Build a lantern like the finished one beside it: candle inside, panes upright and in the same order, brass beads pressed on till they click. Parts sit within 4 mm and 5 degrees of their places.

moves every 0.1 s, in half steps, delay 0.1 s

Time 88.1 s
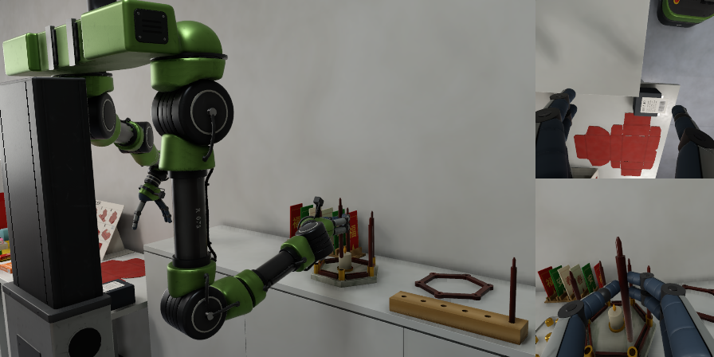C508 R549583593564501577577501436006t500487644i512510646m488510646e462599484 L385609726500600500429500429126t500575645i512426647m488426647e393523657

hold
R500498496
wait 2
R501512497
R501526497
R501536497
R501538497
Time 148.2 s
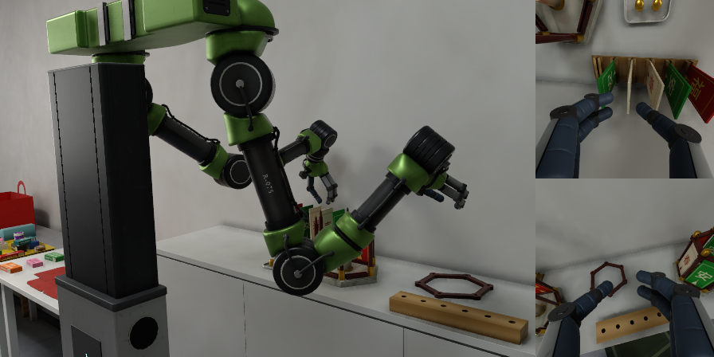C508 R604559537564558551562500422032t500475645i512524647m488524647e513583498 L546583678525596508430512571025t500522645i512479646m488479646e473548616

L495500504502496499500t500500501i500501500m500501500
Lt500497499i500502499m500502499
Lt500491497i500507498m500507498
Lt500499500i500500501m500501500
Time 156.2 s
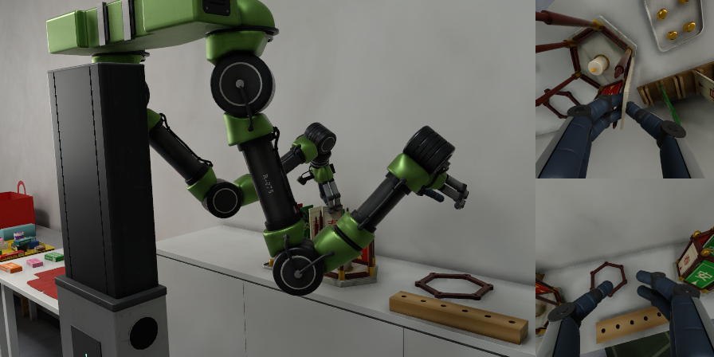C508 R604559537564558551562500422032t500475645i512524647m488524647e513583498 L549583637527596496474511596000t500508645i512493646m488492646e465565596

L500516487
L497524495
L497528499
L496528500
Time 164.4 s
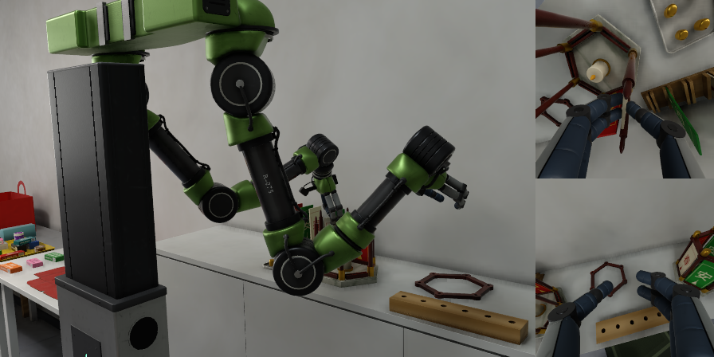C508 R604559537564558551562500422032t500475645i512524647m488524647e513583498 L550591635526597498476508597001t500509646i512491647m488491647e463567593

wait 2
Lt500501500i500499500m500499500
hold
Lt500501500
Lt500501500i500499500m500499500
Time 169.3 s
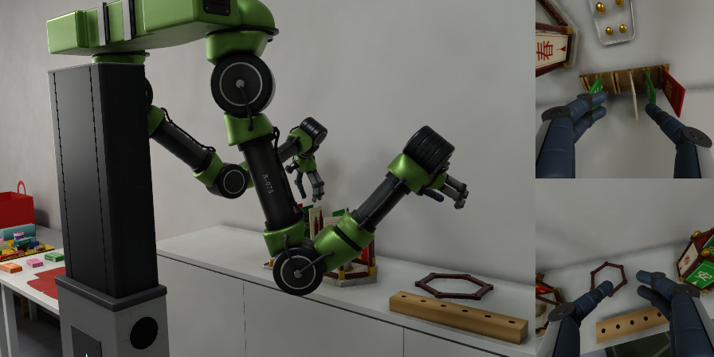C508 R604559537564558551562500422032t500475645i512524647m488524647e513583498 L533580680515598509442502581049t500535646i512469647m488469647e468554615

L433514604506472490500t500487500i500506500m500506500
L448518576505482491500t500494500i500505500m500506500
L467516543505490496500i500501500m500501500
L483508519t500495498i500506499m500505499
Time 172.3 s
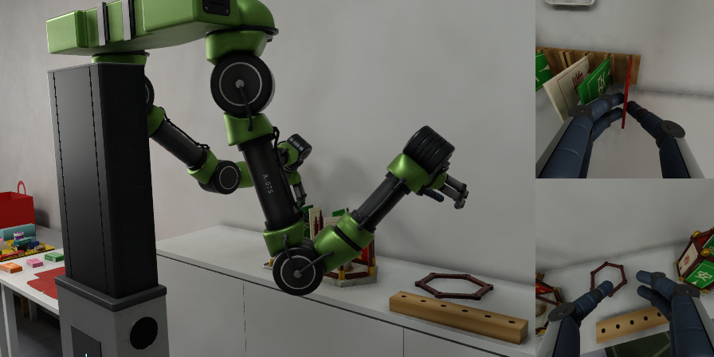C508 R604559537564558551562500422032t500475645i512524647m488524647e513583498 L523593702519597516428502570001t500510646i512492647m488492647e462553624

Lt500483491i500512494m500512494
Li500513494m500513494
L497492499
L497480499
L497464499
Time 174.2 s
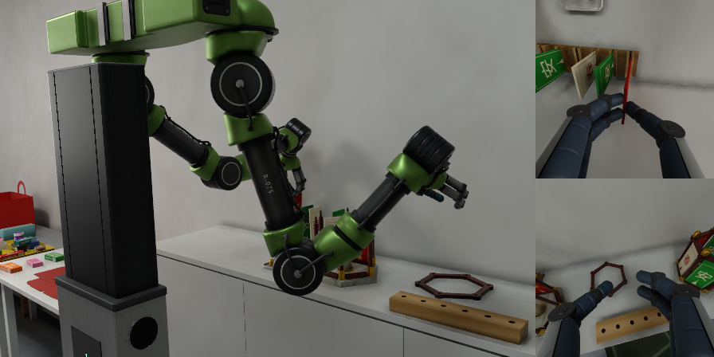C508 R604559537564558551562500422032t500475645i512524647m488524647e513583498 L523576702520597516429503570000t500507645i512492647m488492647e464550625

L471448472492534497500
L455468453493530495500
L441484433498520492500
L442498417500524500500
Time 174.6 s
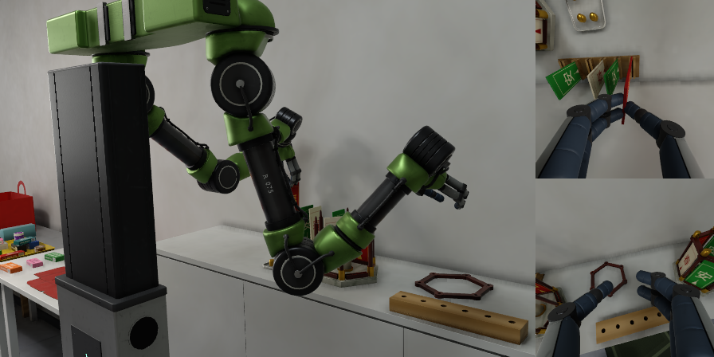C508 R604559537564558551562500422032t500475645i512524647m488524647e513583498 L518570697524597510439507579000t500507645i512492647m488492647e461553625

L455504406501540511500
L482506393502564513500
L506506379502584508500t500485493i500514494m500514494
L525504372507596501500
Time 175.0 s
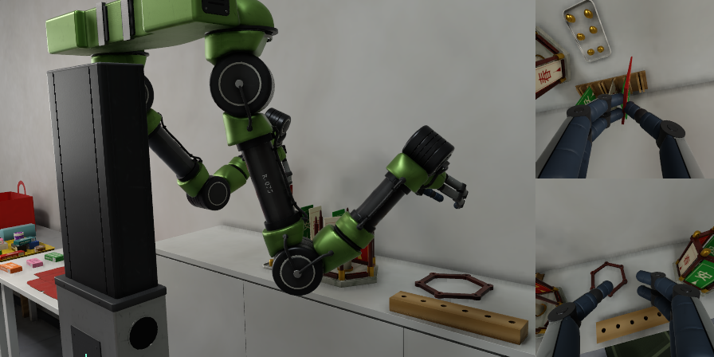C508 R603559537564558551562500422032t500475645i512524647m488524647e513583498 L512571681522597505460505592000t500507645i512492647m488492647e454563617

L536502369513602498500
L536498373518602500500
L534496377521602506500
L531496376518602509500
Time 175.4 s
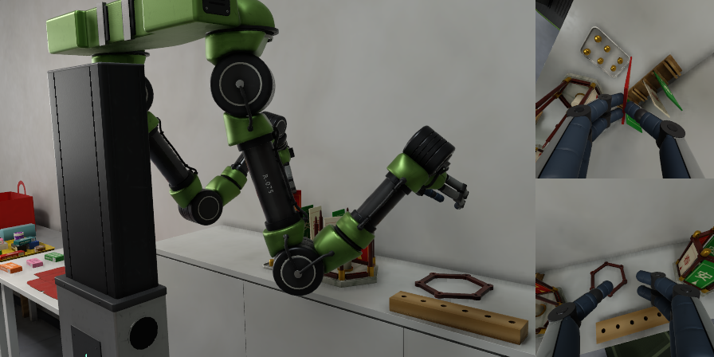C508 R604559537564558551562500422032t500475645i512524647m488524647e514583498 L519571658521598499523496597000t500508645i512492647m488492647e449573603

L528498371511602513500
L518500362498596514500
L505500355485588514500
L492498355474574510500
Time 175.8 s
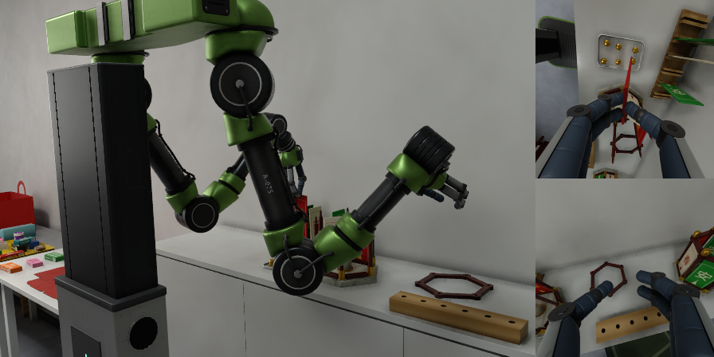C508 R604559537564558551562500422032t500475645i512524647m488524647e514583498 L522571636512599492570497571000t500508645i512492647m488492647e448575597

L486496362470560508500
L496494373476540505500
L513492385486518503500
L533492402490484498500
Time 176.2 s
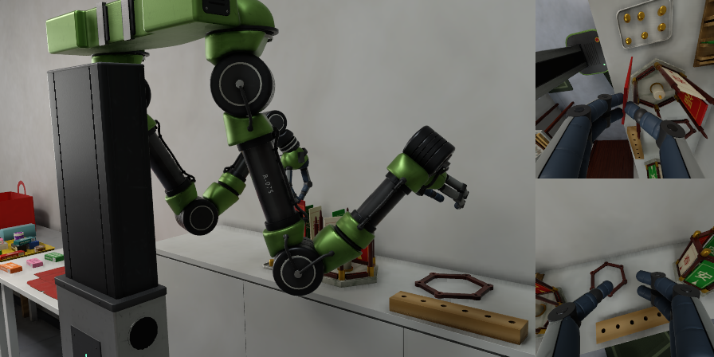C508 R604559537564558551562500422032t500475645i512524647m488524647e514583498 L522570614504597478587508549000t500508645i512492647m488492647e449576593

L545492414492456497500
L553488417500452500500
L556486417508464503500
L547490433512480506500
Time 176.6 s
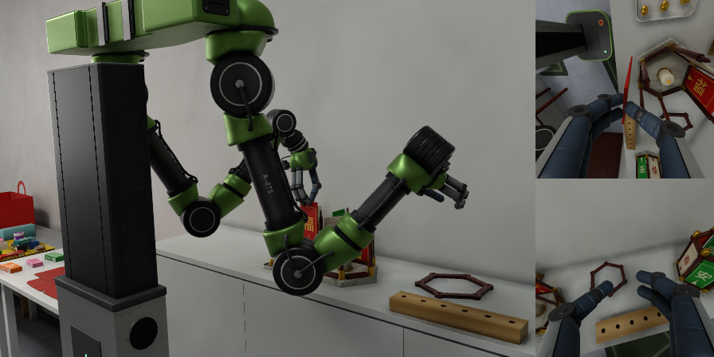C508 R604559537564558551562500421032t500475645i512524647m488524647e514583498 L529569602509597477575509565000t500508645i512492647m488492647e451575588

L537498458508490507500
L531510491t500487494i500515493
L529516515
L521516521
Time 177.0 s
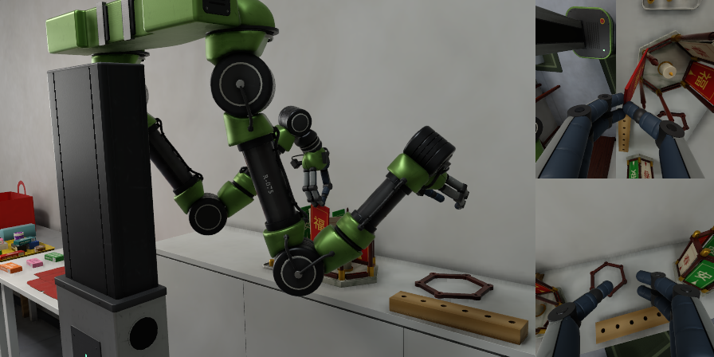C508 R604559536564558551562500422032t500475645i512524647m488524647e513583498 L537570596506598482571508570000t500507645i512492647m488495646e458572583

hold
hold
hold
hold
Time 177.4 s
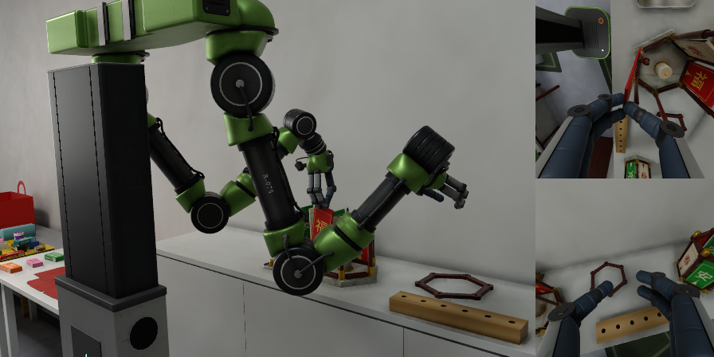C508 R604559537564558551562500422032t500475645i512524647m488524647e513583498 L538571598506598482571509570000t500507645i512492647m488495646e458572584

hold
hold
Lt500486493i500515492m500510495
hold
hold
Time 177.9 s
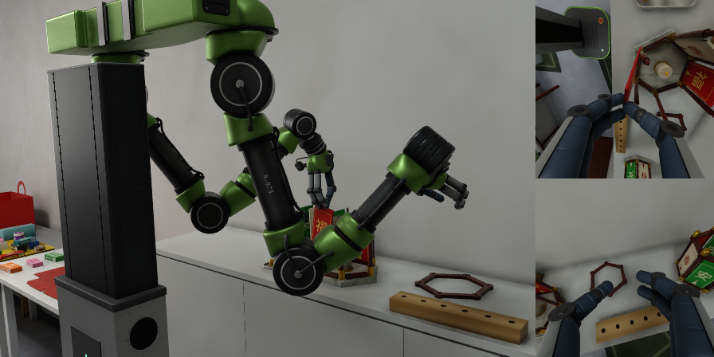C508 R604559537564558551562500422032t500475645i512524647m488524647e513583498 L538571597506598482571508570000t500507645i512492647m488495646e458572584

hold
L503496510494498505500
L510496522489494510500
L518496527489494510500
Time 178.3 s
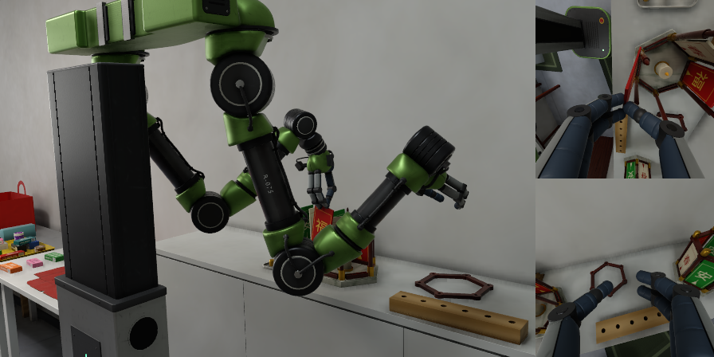C508 R604559537564558551562500422032t500475645i512524647m488524647e513583498 L539571598505598481570510570000t500507645i512492646m488495646e459572584

L519500526
L513508518
L504516509
L499524503
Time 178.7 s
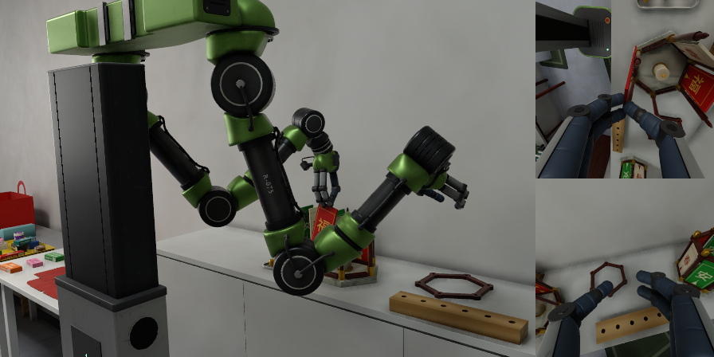C508 R604559537564558551562500422032t500475645i512524647m488524647e513583498 L542572602502597477568516572000t500507645i512492646m488495646e463568587

L496526500
L496528500
L498526501
L498520501
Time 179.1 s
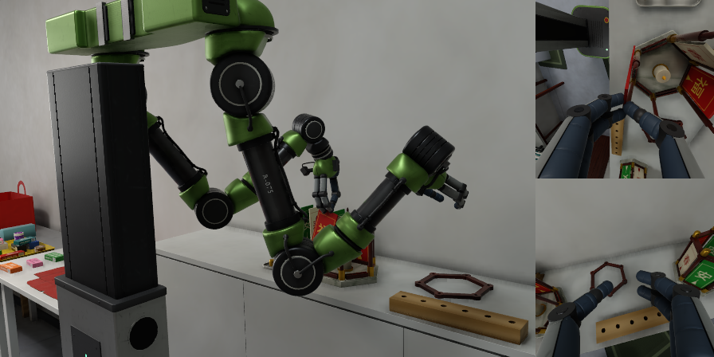C508 R604559537564558551562500422032t500475645i512524647m488524647e513583498 L542577602502597477568516572000t500507645i512492646m488495646e460570587

hold
hold
Li500516492m500509496
hold
hold
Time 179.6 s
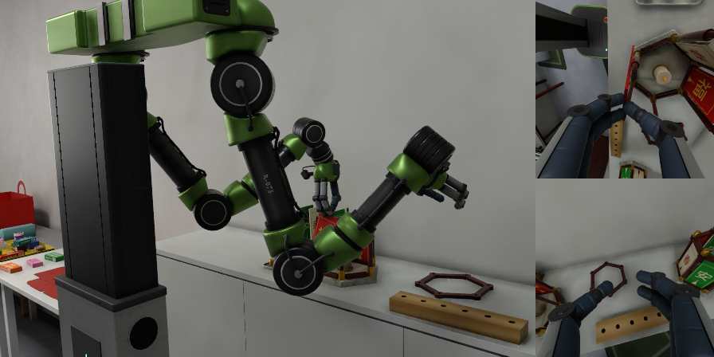C508 R604559537564558551562500422032t500475645i512524647m488524647e513583498 L542578602502597477568516572000t500507645i512492646m488495646e460571587

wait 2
L496498497498506501500t500489494i500514493m500507496
L496500495498510501500t500492497i500511495m500504498
L495500494496510502500t500495498i500509496m500502499
Lt500496499i500508497m500501500
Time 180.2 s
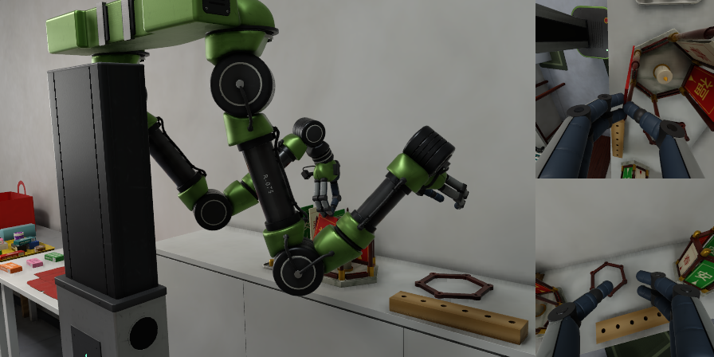C508 R604559537564558551562500422032t500475645i512524647m488524647e513583498 L542578602501597476570517570000t500507645i512492646m488495646e460570587

L495502498t500497499i500507497m500501500
L496504500t500497499i500505498m500500499
L496506500t500498499m500500499
L497506499i500504498m500499500
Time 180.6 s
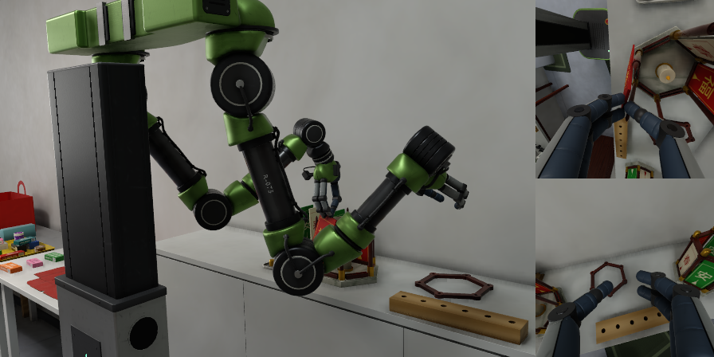C508 R604559537564558551562500422032t500475645i512524647m488524647e513583498 L542579601500597475571518568000t500508646i512492646m488494646e460571587

hold
hold
Lt500498499i500503499
hold
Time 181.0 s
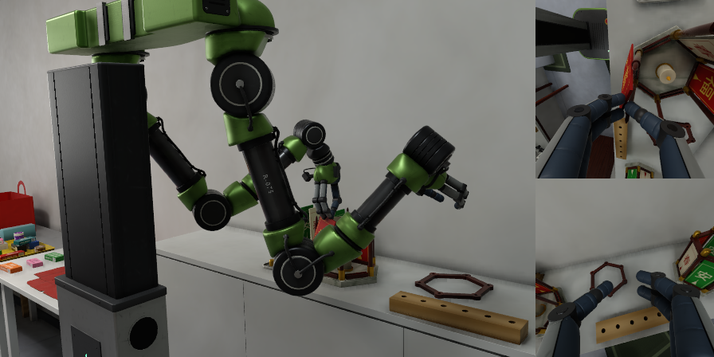C508 R604559537564558551562500422032t500475645i512524647m488524647e513583498 L542580601500597475571518568000t500508646i512493646m488493646e459571587

L496498500i500502499
hold
hold
Lt500501500i500499500m500499500
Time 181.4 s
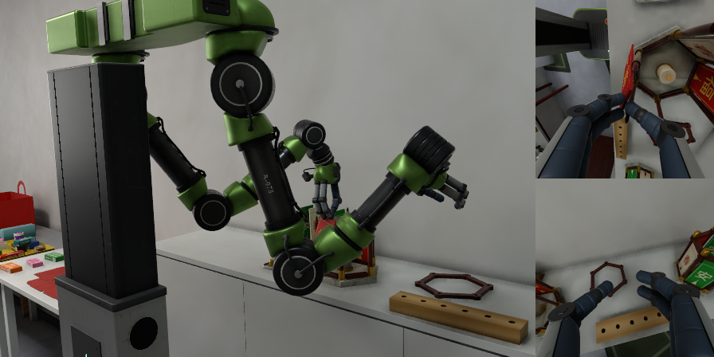C508 R604559537564558551562500422032t500475645i512524647m488524647e513583498 L542580601500597475571518568000t500508645i512492646m488493646e459571587

hold
Li500499500
Lt500501500i500499500m500499500
hold
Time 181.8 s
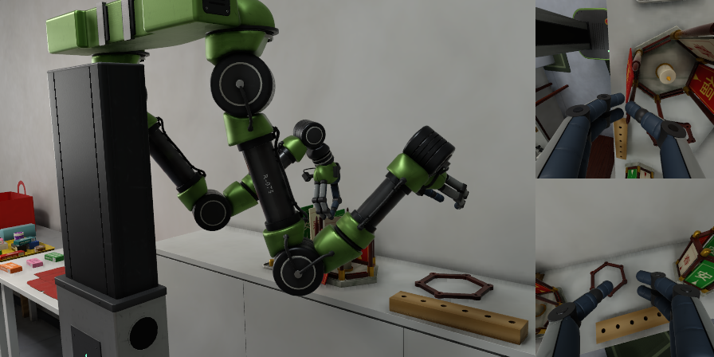C508 R604559537564558551562500422032t500475645i512524647m488524647e513583498 L542580601500597475571518568001t500509645i512491646m488492646e459571587

Lt500501500i500499500m500499500
Lt500501500i500499500m500499500
Lm500499500
Lt500501500i500499500m500499500
Li500499500m500499500
Lt500501500m500499500
Li500499500m500499500
Lt500501500m500499500
Li500499500m500499500
Lt500508500i500492500m500491500
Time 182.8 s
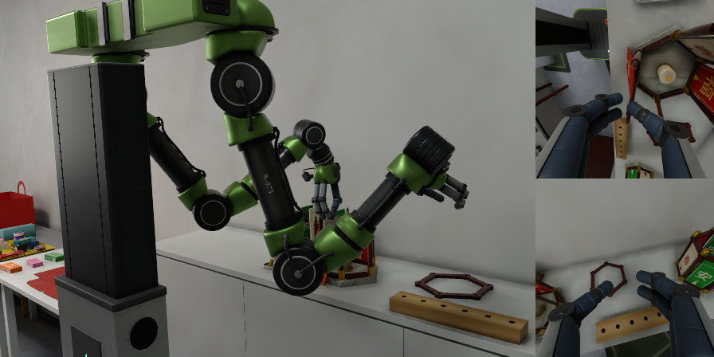C508 R604559537564558551562500422032t500475645i512524647m488524647e513583498 L542580601500597475571518568006t500512645i512489647m488490646e459571587

Lt500508500
hold
hold
hold
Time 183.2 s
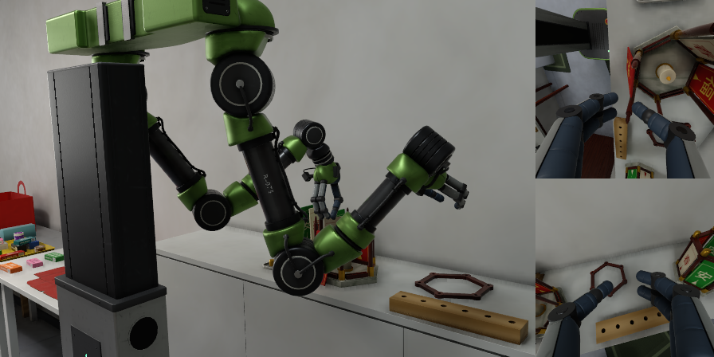C508 R604559537564558551562500422032t500475645i512524647m488524647e513583498 L542580601500597475571518568021t500520646i512481647m488481646e459571587

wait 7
L497508504503500512500
L500518509509500522500
L503528512511502532500
L506530513513502536500
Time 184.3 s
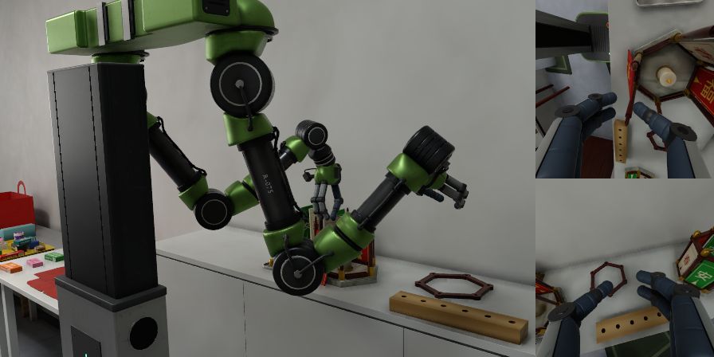C508 R604559537564558551562500422032t500475645i512524647m488524647e513583498 L542581602495597477570520568022t500520646i512481647m488481646e461570587

L504530513513500536500
L503528512514500533500
L500518509
L497508504506502513500
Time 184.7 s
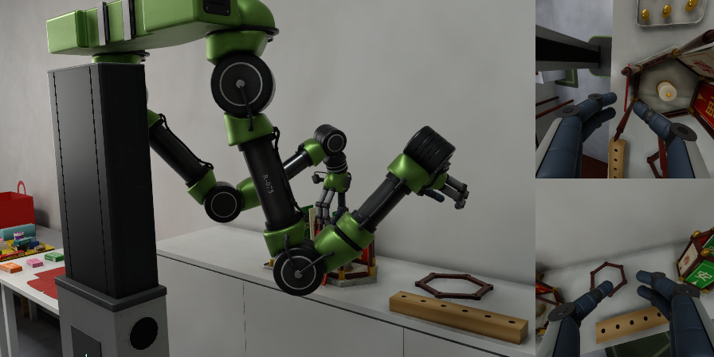C508 R604559537564558551562500421032t500475645i512524647m488524647e513583498 L543586604475596484566529570022t500520646i512481647m488481646e468565586

hold
L496500500
hold
hold
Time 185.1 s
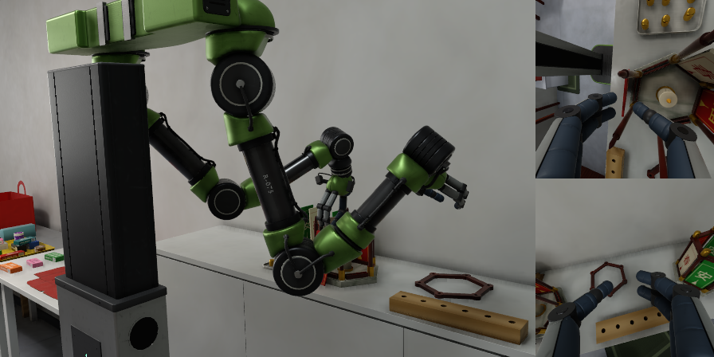C508 R604559537564558551562500422032t500475645i512524647m488524647e513583498 L543587605470594486565531570022t500520646i512481647m488481646e470563586

hold
hold
hold
L498498501
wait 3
L490520498499498498500
L484538494
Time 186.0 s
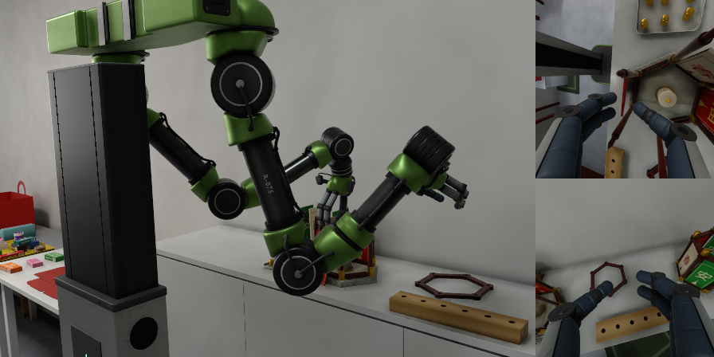C508 R604559537564558551562500422032t500475645i512524647m488524647e513583498 L543588605470594486565530570022t500520646i512481647m488481646e469563586

L480548492
L481544494501500497500
L487530495501500497500
hold
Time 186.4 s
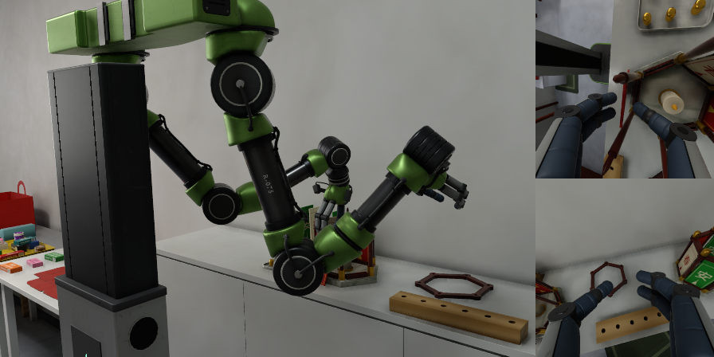C508 R604559537564558551562500422032t500475645i512524647m488524647e513583498 L541595604471595486564530570022t500520646i512481647m488481646e466566585

hold
hold
hold
Lt500496500i500504500m500503500
Lt500495500i500505500m500504500
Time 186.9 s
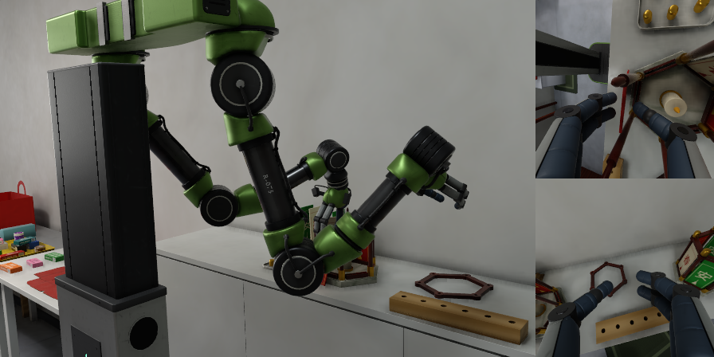C508 R604559537564558551562500422032t500475645i512524647m488524647e513583498 L540596604471595486564530570021t500519646i512482647m488481646e465568585

Lt500495500i500505500m500504500
Lt500495500i500505500m500504500
Lt500495500i500505500m500504500
Lt500495500i500505500m500504500
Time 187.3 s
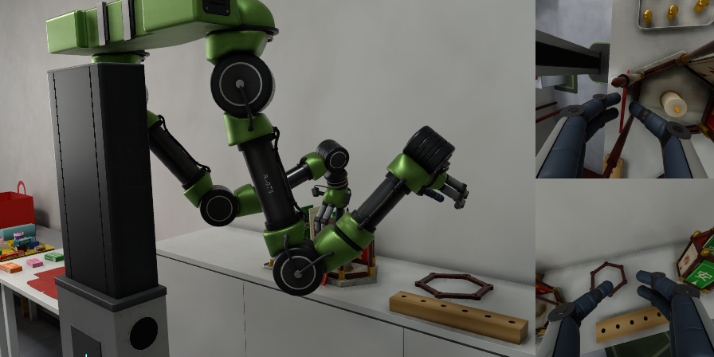C508 R604559537564558551562500422032t500475645i512524647m488524647e513583498 L540596604471595486564530570009t500513646i512488647m488486646e464568585

Lt500495500i500505500m500504500
Lt500495500i500505500m500504500
Lt500499500i500501500m500504500
Lm500505500
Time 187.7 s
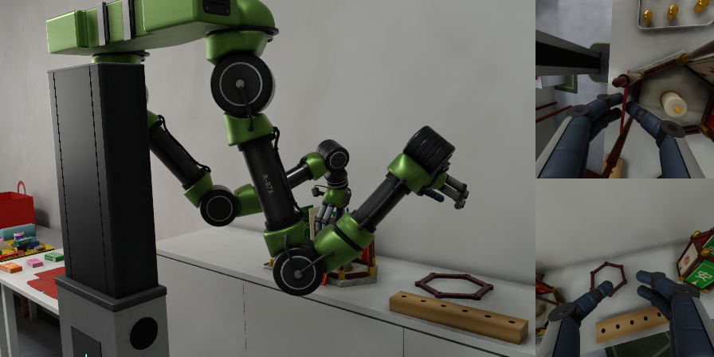C508 R604559537564558551562500422032t500475645i512524647m488524647e513583498 L540596604471595486564530571002t500509646i512491648m488490647e465568585

Lt500495498i500505498m500502499
Lt500488494i500510496m500505497
Lt500482491i500514494m500509495
Lt500483491i500515493m500512494
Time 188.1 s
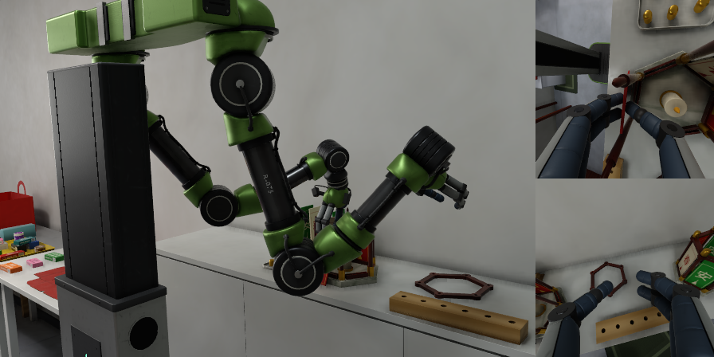C508 R604559537564558551562500422032t500475645i512524647m488524647e513583498 L540596604471595486564530570000t500507645i512491647m488491646e465568585

Lm500512495
hold
L497496499
L496490495501500497500
L494482492501500493500
L490474489503500488500
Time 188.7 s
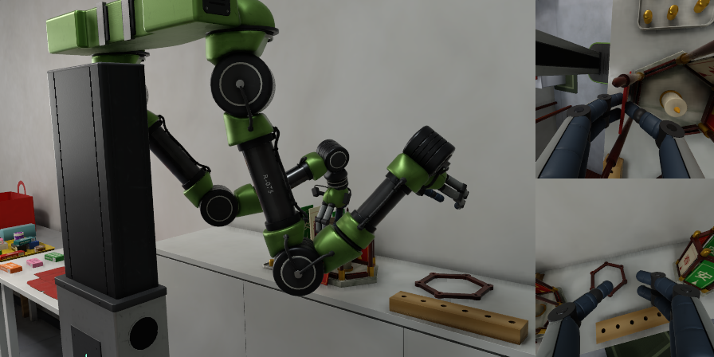C508 R604559537564558551562500422032t500475645i512524647m488524647e513583498 L540595603472595486565529571000t500507645i512492647m488491646e464568585

L489466487504500485500
L486456485506500479500
L484448481508502476500
L484446481509502473500
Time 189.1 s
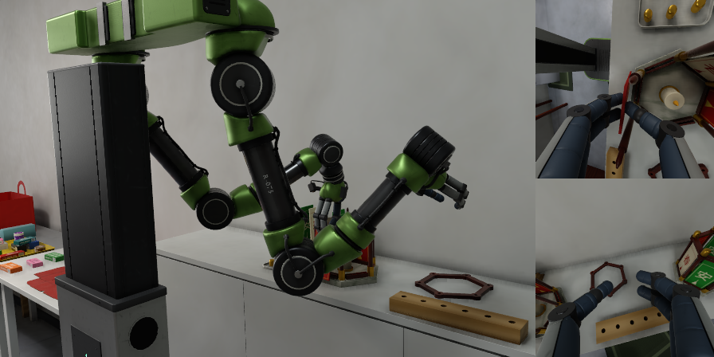C508 R604559537564558551562500422032t500475645i512524647m488524647e513583498 L539590601481598489567521571000t500507645i512492647m488491646e460571583

L484448481508502476500
L488464488505500482500
L492480493
hold
